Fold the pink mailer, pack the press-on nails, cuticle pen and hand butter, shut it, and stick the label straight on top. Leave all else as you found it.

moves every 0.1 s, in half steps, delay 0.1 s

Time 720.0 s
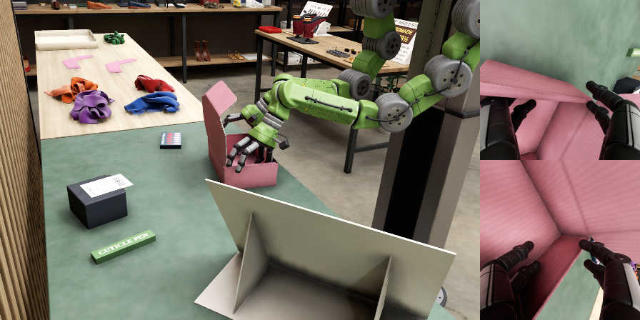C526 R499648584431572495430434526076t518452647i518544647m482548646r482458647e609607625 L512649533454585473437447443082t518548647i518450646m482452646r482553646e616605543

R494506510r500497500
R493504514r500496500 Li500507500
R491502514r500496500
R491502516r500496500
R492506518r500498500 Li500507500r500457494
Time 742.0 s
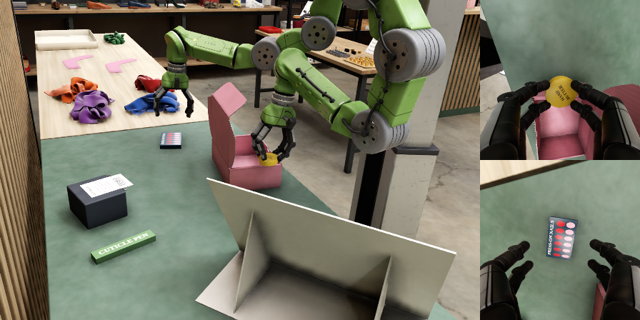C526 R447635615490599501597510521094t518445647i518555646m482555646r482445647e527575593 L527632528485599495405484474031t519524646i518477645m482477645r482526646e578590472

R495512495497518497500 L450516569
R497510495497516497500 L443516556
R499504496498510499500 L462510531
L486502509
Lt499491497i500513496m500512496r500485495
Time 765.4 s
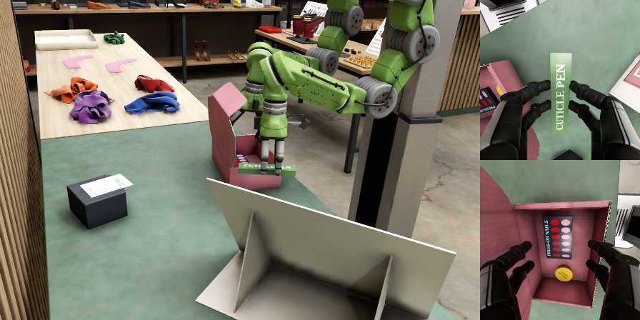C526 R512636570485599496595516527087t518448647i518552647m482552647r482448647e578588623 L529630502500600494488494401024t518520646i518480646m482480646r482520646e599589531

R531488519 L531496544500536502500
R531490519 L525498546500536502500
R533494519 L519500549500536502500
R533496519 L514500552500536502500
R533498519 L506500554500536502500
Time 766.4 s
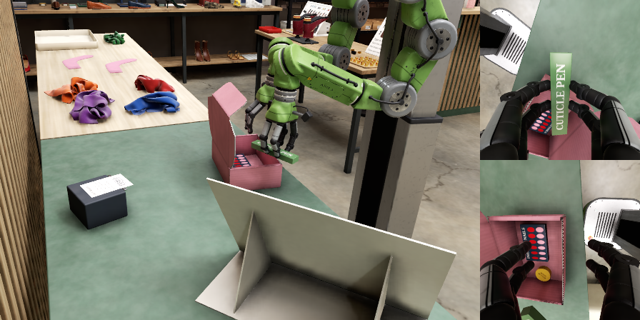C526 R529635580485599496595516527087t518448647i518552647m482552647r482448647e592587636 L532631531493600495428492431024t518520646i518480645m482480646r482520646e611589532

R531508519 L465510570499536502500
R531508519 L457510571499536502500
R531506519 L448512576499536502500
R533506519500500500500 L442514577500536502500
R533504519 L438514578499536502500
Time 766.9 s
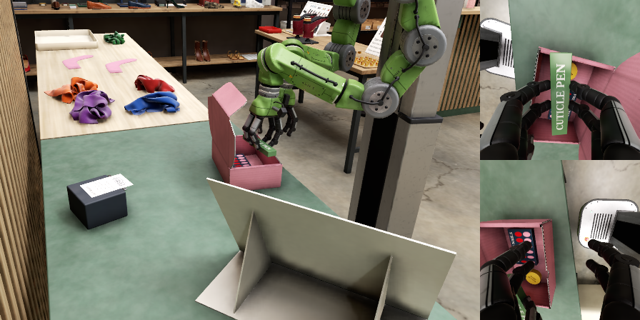C526 R537637585484599496595516526087t518448647i518552647m482552647r482448647e598586644 L520634551490599496409489459024t518520646i518480645m482480646r482520646e598590534

R531500518500502500500 L439512572499532504500
R519498510 L459506546501520504500
R509500504
R504500499
hold
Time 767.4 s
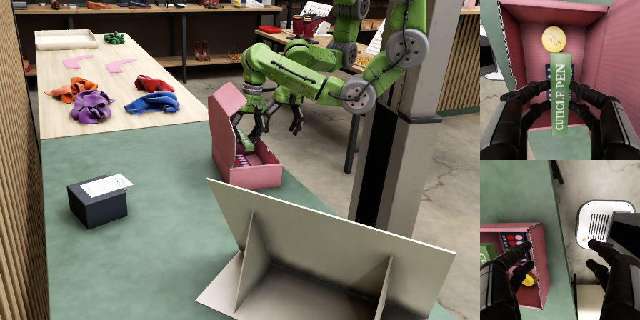C526 R541637587484599496595516525087t518448647i518552647m482552647r482448647e600585648 L511636561488599497404488474024t518520646i518480645m482480646r482520646e589590538

hold
hold
R502500500 L500500500
L498502500
hold
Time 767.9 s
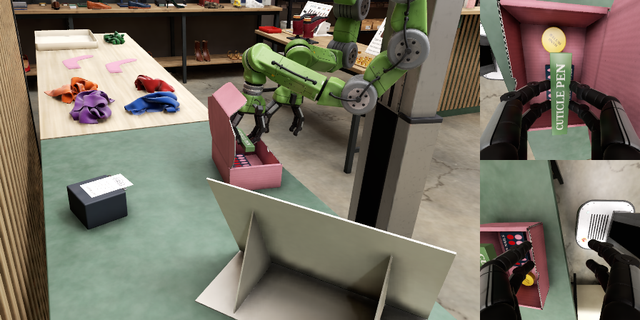C526 R542637587484599496595516525087t518448647i518552647m482552647r482448647e600585648 L511636561488599497404488474024t518520646i518480645m482480646r482520646e589590538

hold
hold
L505534497
L507570494
L507576494i500523491
L504562499
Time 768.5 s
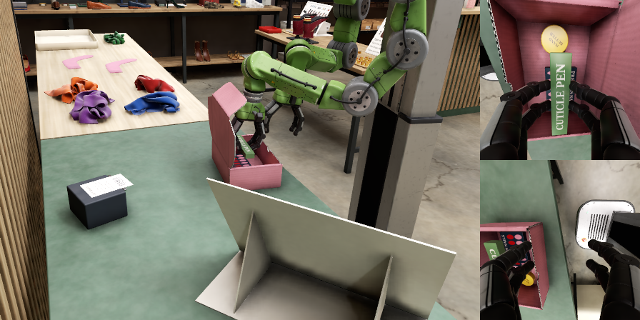C526 R542637587484599496595516525087t518448647i518552647m482552647r482448647e600585648 L511646560489599497404488474024t518520646i518480645m482480646r482520646e591592537

L502544500
L502528500t500488496i500518494m500517494r500484495
L502514500t500496498i500506498m500506498r500494498
Lt500501500i500499500m500499500r500501500
Lt500501500m500499500r500501500
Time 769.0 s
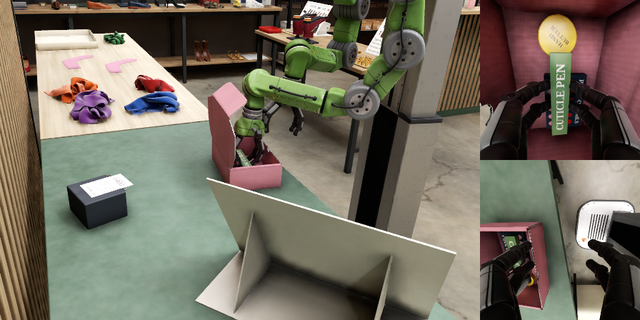C526 R542637587484599496595516525087t518448647i518552647m482552647r482448647e600585648 L511655560488599497404488474025t518521646i518479646m482479646r482521646e592594537

Lt500501500i500499500m500499500r500501500
Lt500502500i500498500m500498500r500502500
Lt500506500i500495500m500495500r500506500
Lt500506500i500494500m500494500r500506500
hold
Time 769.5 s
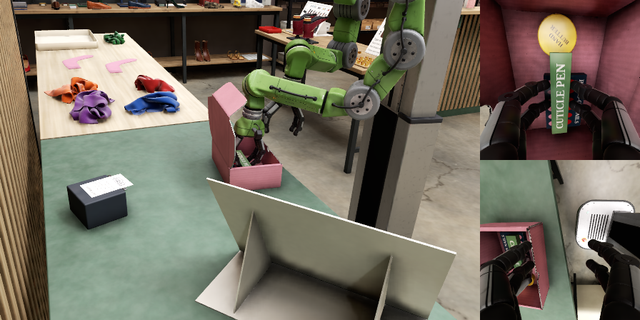C526 R542637587484599496595516525087t518448647i518552647m482552647r482448647e600585648 L511655560488599497404488474035t518526646i518475646m482475646r482526646e592594537

hold
Lr500501500
hold
hold
R466472512494500499500t500505500i500495500m500495500r500505500 L502480500
R430444526487500499500t500510500i500489500m500489500r500511500 L502460500t500501500
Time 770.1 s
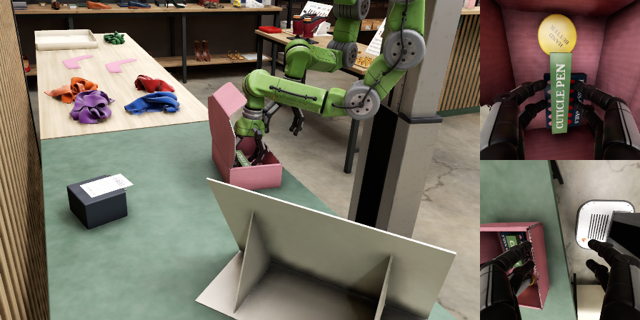C526 R539635588485599495595516525085t518449647i518551647m482551647r482449647e601585646 L511653560488599497404488474041t518529646i518471646m482471646r482529646e592593537

R415434532483500498500t500510500i500489500m500488500r500511500 L500440500
R413434532485500497500t500508500i500488500m500488500r500512500 L503432497t500498500i500502500m500502500r500497500
R411436531485502495500i500488500m500488500r500512500e448484444 L514440480499494502500t500496500i500504500m500504500r500495500e496494501
R410436529485502495500t500504500i500488500m500488500r500512500 L526456463497490505500
R410438527487500495500t500508500i500488500m500488500r500512500 L537470446497488507500t500499500i500501500m500500501r500499500
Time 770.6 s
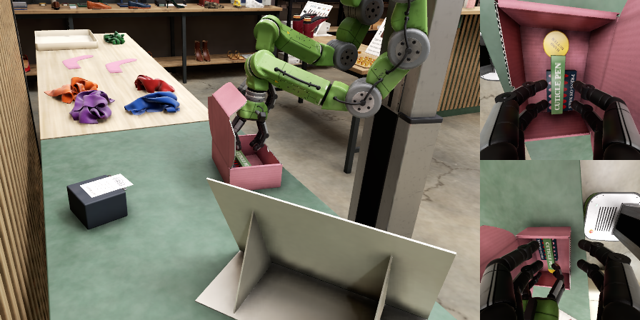C526 R515618596489597479596516522056t518461647i518533647m482533647r482467647e592582631 L514638556486599496406485471036t518526646i518474646m482474646r482525646e595592535

R410438527486500493500t500512500i500495500m500495500r500505500 L539476438497488507500t500496500i500506499m500506499r500493499
R410438527484502491500t500512500i500494500m500494500r500506500 L538478434499490504500t500499500i500501500m500501500r500499500
R410440527484502491500t500502499i500494499m500494499r500506499 L534478433501490504500t500497500i500506499m500506499r500494499
R408442527486500491500t500506498i500485496m500485496r500516496 L531476431503490503500t500491497i500514496m500514496r500486496
R406444528486500491500t500502500i500498500m500498500r500502500 L529478430504492501500t500500501i500499501m500499501r500502501
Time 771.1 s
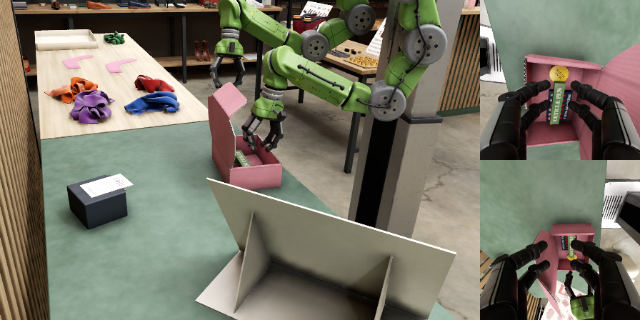C526 R490602603497594465598510520032t518473646i518521646m482521646r482479646e563572628 L523632538481598496410481461023t518521645i518481645m482481645r482518645e608592532

R406446528486500491500t500509499i500493498m500493498r500507498 L529478430504494501500
R406446530485500489500t500501501i500506502m500506502r500494502 L529476430504492501500t500505502r500509502
R407448532487500487500 L531476431504492501500
R415452530487502489500 L531478437502492501500m500499500
R449470518492502494500 L522486460
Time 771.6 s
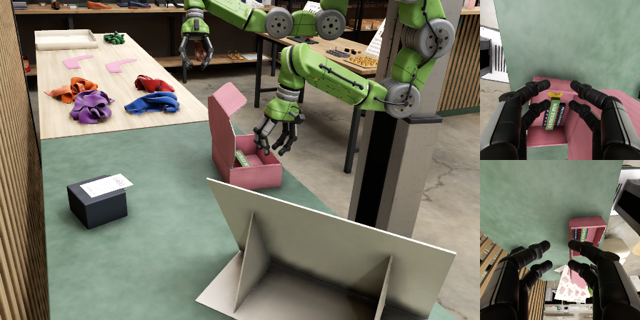C526 R465588610509588453598501519029t518477647i518522647m482522647r482478647e534554634 L530626520479598499413481454031t518523647i518477647m482477647r482523647e615590535

R483488506 L511494485500498500500
hold
L504500499
R506500499
hold
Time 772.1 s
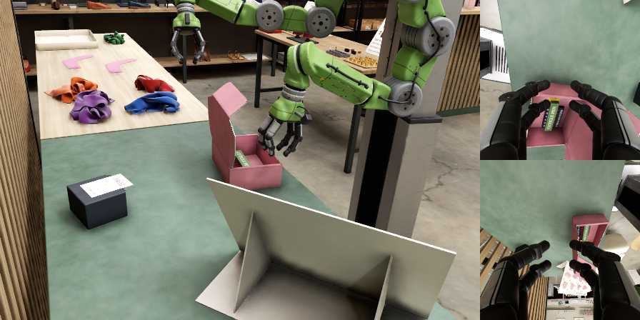C526 R463586611509587452598500519030t518477647i518523647m482523647r482477647e531552634 L532625519479598499413481454031t518523647i518477647m482477647r482523647e616589535

B495499502
Le498490499 B483498508
B468496516
B459495521
B459495520
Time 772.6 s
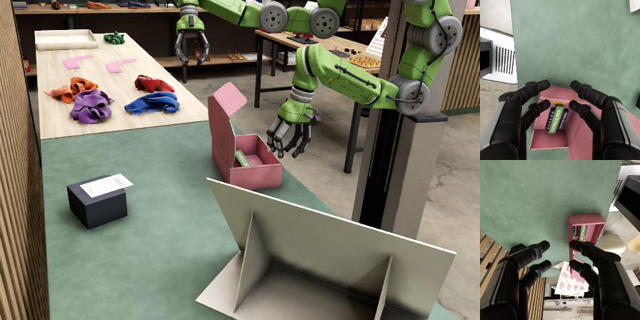C526 R471587608511587453597500523030t518477647i518523647m482523647r482477647e541552635 L544625519480598498415482450031t518523647i518477647m482477647r482523647e629589539

B468496515
B485498507
hold
hold
hold
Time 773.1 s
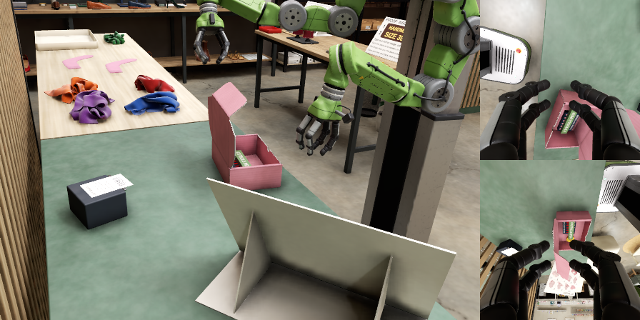C526 R480586608512587453597500525030t518477647i518523647m482523647r482477647e546552635 L555625520480598498417482448031t518523647i518477647m482477647r482523647e637589542

hold
hold
hold
hold
hold
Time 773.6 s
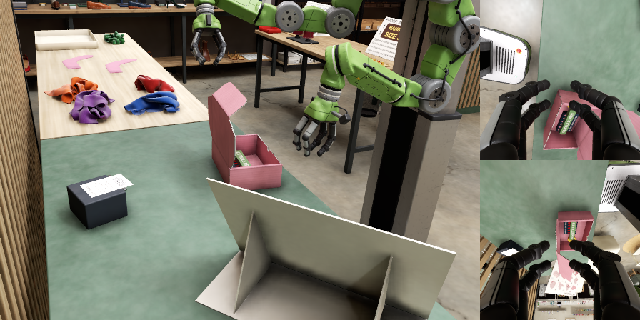C526 R481585608512587453597501525030t518477647i518523647m482523647r482477647e547552635 L556625520479598498417481448031t518523647i518477647m482477647r482523647e638589542

hold
hold
R502506500e502508500 L502508500e502508500
R509518502e502522500 L508520500e502522500
R509532502e500538500 L509534502e500536500
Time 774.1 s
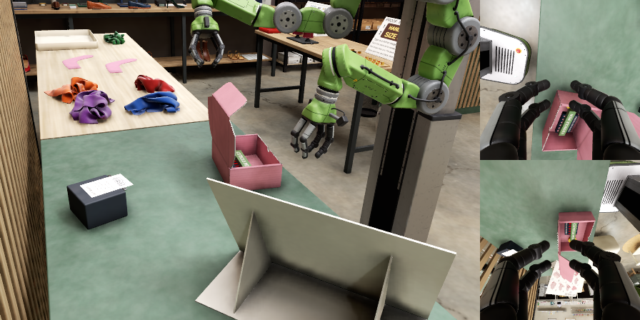C526 R479589607512587453597500525030t518477647i518523647m482523647r482477647e547554635 L554628520480598498417482448031t518523647i518477647m482477647r482523647e638591542

R504546501e498548500 L504548501e500544500
R502556500e498554500 L500556500e500548500
R500552498e500550500 L498550499e498548500
R500544498e500546500 L500544500e498546500
R502540500e498544500 L502542500e500546500
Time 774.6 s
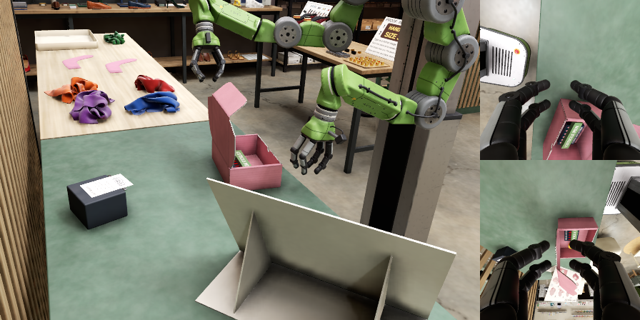C526 R480602607512587453597500525030t518477647i518523647m482523647r482477647e547568635 L555641520480598498417482448031t518523647i518477647m482477647r482523647e638603542

R504542501e500546500 L504544501e500546500
R504540501e500544500 L504542501e498546499
R502532500e498536500 L502532500e496544499
R502516500e498520500 L500516500e494528499
R502504500
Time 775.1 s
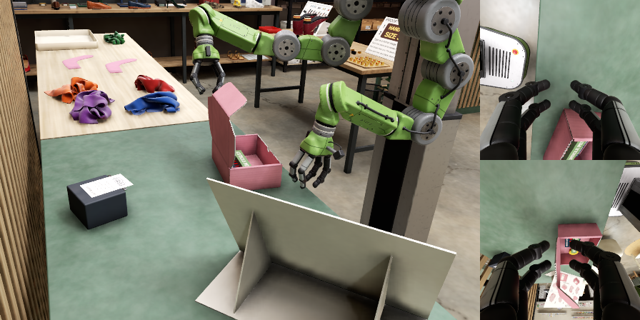C526 R480611607512587453597500525030t518477647i518523647m482523647r482477647e547577635 L555650520480598498417481448031t518523647i518477647m482477647r482523647e638614542

L502500500
hold
hold
R502500500 L497496497
R499504496498500500500 L468472487506506499500
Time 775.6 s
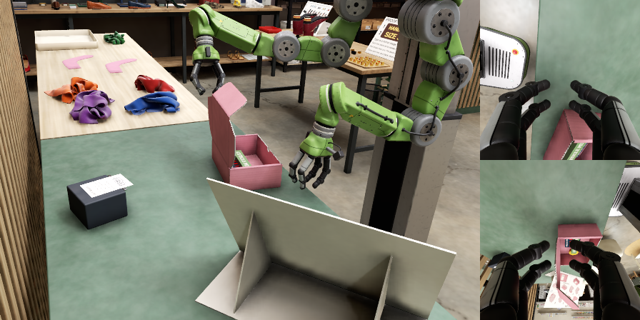C526 R480612607512587453597500525030t518477647i518523647m482523647r482477647e547577635 L555650520480598498417481448031t518523647i518477647m482477647r482523647e637614542

R499506494498500499500 L438448473511510495500
R496510493497500497500 L422440463515514494500
R498512492497500497500 L418442457518516496500
R500512492496500499500 L417448453520516499500
R501510494496500499500 L419452451521514501500
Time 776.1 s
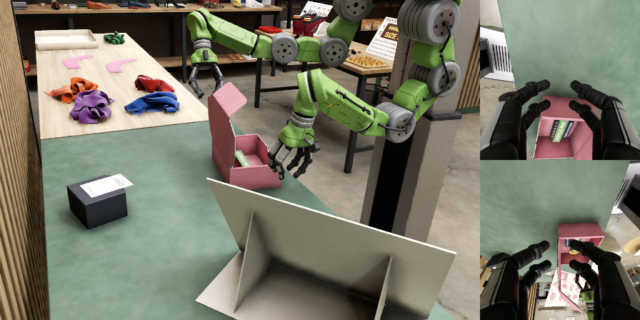C526 R479614606514586450597499525030t518477647i518523647m482523647r482477647e545579635 L534636510484598515410492457031t518523647i518476647m482477647r482523647e609606531

R501510494 L419456451523514501500
R501510494498500499500 L417460451525516502500
R500512492497498497500 L416462458528516504500
R498512492497498497500 L420462471530514505500
R499512494496500499500 L434458501534512505500
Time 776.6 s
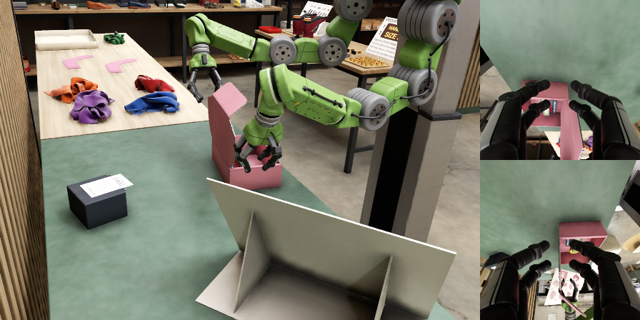C526 R478617604516584448596497526030t518477647i518523647m482523647r482477647e544581635 L514626500487592538405500468031t518523647i518476647m482477647r482523647e588594516

R501510496496500499500 L452458523531508503500
R504504499 L476474522519504504500
L496490511
R504498501 Le500484502
Le500480500
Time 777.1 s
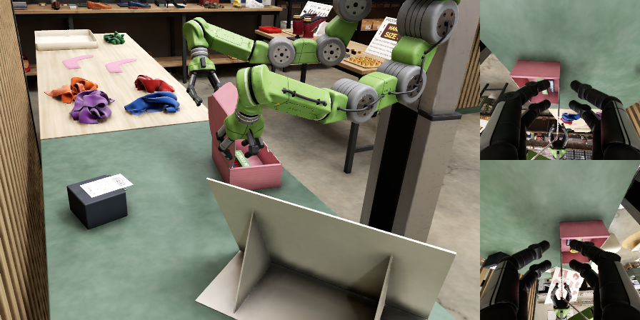C526 R478619603517583447596497526030t518477647i518523647m482523647r482477647e543582635 L505619503488583554403503474031t518523647i518476647m482477647r482523647e577585508

Le498482500
L500500500500500500500
hold
L502498501
R505498503
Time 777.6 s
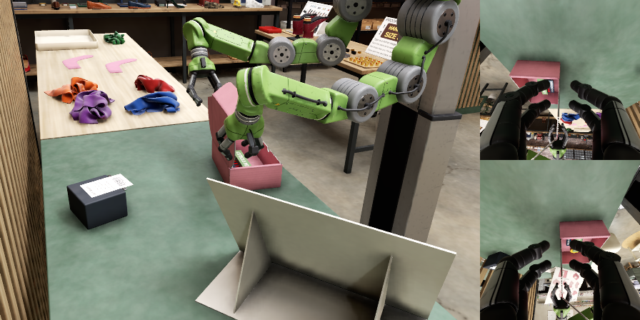C526 R478619603517583447596497526030t518477647i518523647m482523647r482477647e543582635 L505619503488583555404503474031t518523647i518476647m482477647r482523647e577585508

hold
hold
hold
R508506482 L499506521t500499500i500501500r500499500
R514512462500498500500t500503500i500497500m500497500r500503500 L497512540500502500500t500497500i500503500m500503500r500497500
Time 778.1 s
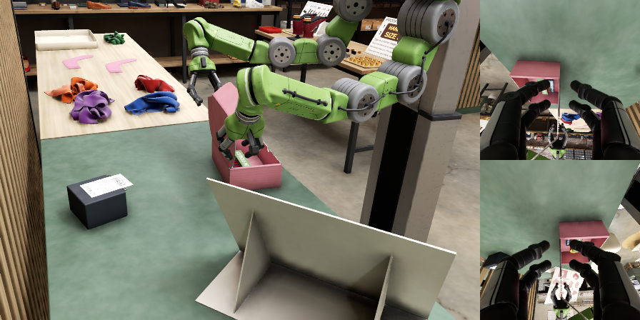C526 R479620601517583447596497527030t518477647i518523647m482523647r482477647e544583634 L505620505488583554404503474031t518523647i518477647m482477647r482523647e577586509

R517510457500496502500t500502499i500497499m500497499r500503499 L496512546t500495500i500505500m500505500r500495500
R514506462t500507498i500489497m500489497r500511497 L495506542500502502500t500497499i500504499m500504499r500496499
R513504466t500501500i500499500m500499500r500501500 L496502536t500491497i500512496m500512496r500488496
R512500471t500505499i500492498m500492498r500508498 L495500532t500498499i500502499m500502499r500498499
R508498482t500499501i500502501m500502501r500498501 L498498519t500494499i500508498m500508498r500493498
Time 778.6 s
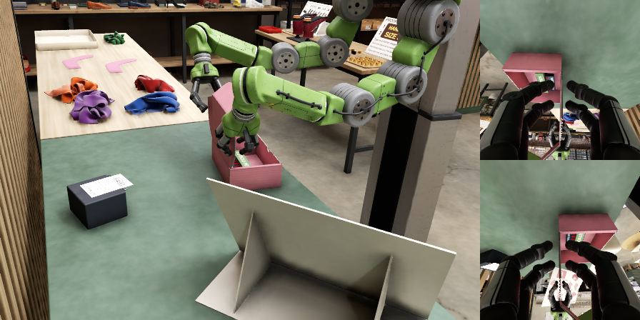C526 R482622591517583447596498528019t518482646i518517646m482517645r482483646e546587630 L503622515488583555403502475013t518515645i518486644m482486644r482514644e577590514

Rt500503499i500495499m500495499r500505499 L502498508500500500500t500503501i500496502m500496502r500504502
Rt500499501i500504501m500504501r500496501 Lt500503501i500496502m500496502r500504502
Rt500501501i500500501m500500501r500500501 Lt500501501i500498502m500498502r500502502
Rt500502501i500498501m500498501r500502501 Lt500497501i500503501m500503501r500497501
Rt500504501i500497501m500497501r500503501
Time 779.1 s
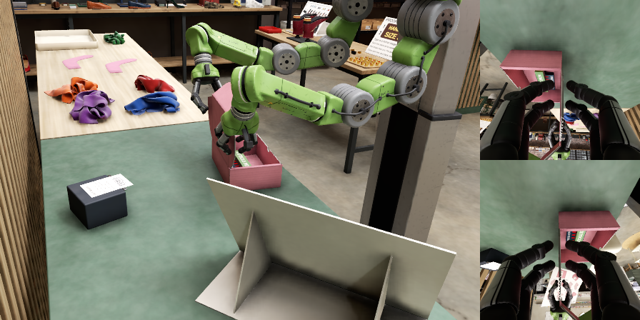C526 R482622590517583447596498528016t518483647i518516646m482516646r482484646e546587629 L503622516488583555403502475015t518516646i518484647m482484647r482516646e577591515

Rt500505500i500496500m500496500r500504500 Lt500496500i500505500m500505500r500495500
Rt500505500i500495500m500496500r500505500 Lt500495500i500506500m500505500r500495500
Rt500506500i500495500m500495500r500505500 Lt500495500i500506500m500505500r500495500
Rt500505500i500495500m500496500r500505500 Lt500495500i500506500m500505500r500495500
Rt500505500i500495500m500495500r500505500 Lt500495500i500505500m500506500r500495500
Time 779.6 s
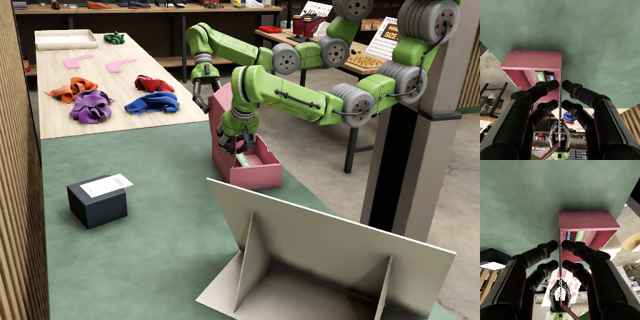C526 R482622590517583447596498528002t518492647i518509647m482509647r482491647e546587630 L503622516488583555403502475001t518509647i518492647m482491647r482509647e577591515

Rt500504500i500499500m500495500r500505500 Lt500499499i500503499m500502499r500498499
Rt500503498i500495498m500496498r500504498 Lt500493496i500512494m500510495r500489495
Rt500509495i500485493m500487493r500513493 Lt500487493i500520488m500519489r500481489
Rt500515491i500477487m500478487r500521487 Lt500483491i500524485m500523486r500476486
Rt500517491i500475486m500477487r500523487 L502498500i500523487m500522488r500477487
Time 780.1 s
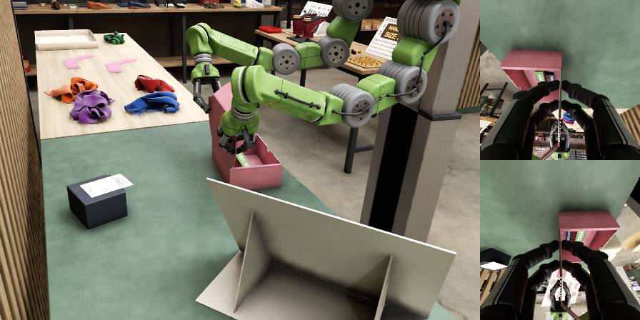C526 R482622590518583447596498528000t518494646i518507646m482507646r482494646e546587629 L502622516488583555403503475000t518507646i518494646m482494646r482507646e577591515

Ri500476487
Rt500516492
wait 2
R509496504500514500500 L509498502500484500500
R515496505500530500500 L515498505498470500500
R519496504500536500500 L520498506498464500500
R521496503500536500500 L520496508500462500500
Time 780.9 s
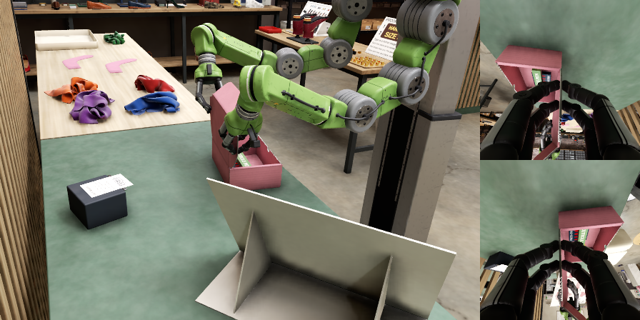C526 R484622591508583445599498511000t518494646i518507646m482507646r482494646e553593630 L504622517479583551409502458000t518507646i518494646m482494646r482507646e583597517

R519498502500538500500 L518498508500462500500
R516500500500538500500 L514500509500464500500
R516500498500536500500 L512500509500464498500
R518498496500536500500 L513498511500462498500
R519496496500538500500 L513496513500462500500
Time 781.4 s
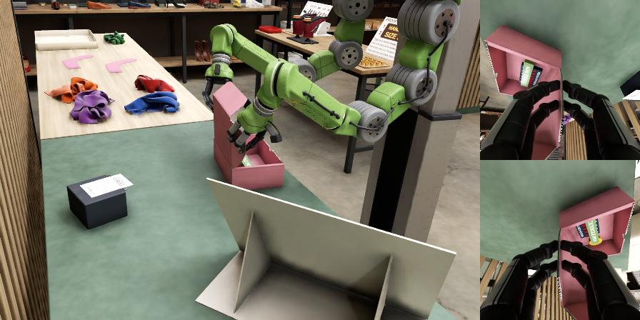C526 R488622591489584447597499477000t518493646i518506646m482507646r482494646e565602630 L507622519463584540429502430000t518507646i518494646m482494646r482507646e593605523

R519496496498538500500 L513498513500462500500
R517498494498538500500 L513498513500464500500
R517500492500536498500 L512500516500464500500
R515500493500536498500 L508500517500462500500
R514498491500538500500 L508498517500462500500
